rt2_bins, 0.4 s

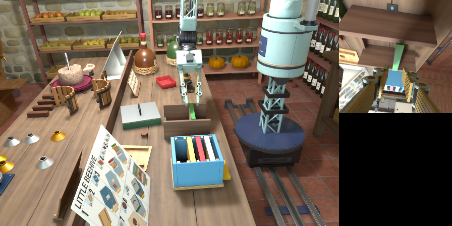R 625 577 144, 0 78 -62, -100 0 0, 36. Base. Camera 716 1648 706, 1 -86 -50, -100 1 -4

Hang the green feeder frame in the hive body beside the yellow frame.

0 128 135 109 128 128 128 203 128 128 128
